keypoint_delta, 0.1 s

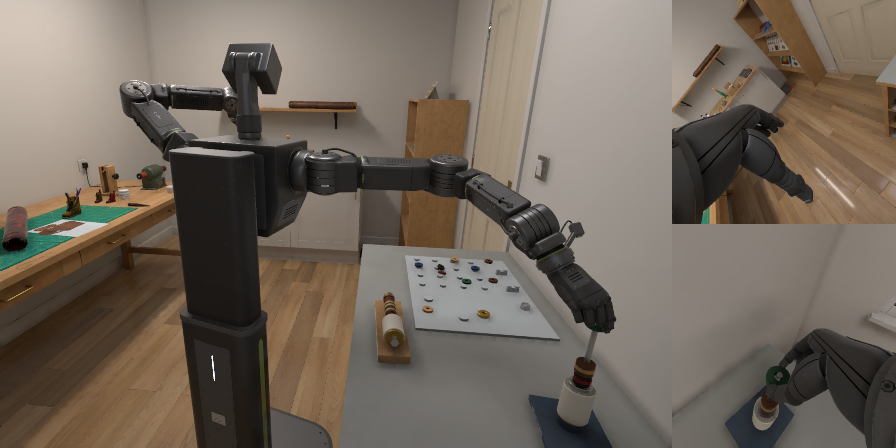R 475 376 598, 44 90 6, 16 -1 -99, 17, tips 13 18 105, 13 58 105, 5 37 57, -8 35 51, -18 34 46. L -321 193 1498, 0 100 0, -38 0 -92, 81, tips 13 10 103, 18 -89 104, 3 -89 105, -11 -90 102, -24 -88 86. Base. Camera 626, 1 31 95, 100 -2 0

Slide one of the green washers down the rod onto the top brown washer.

R500538500502499486498500515t500505499i500495499m500500500r499500499l500500500 L500500500500500500500500500 B500500500
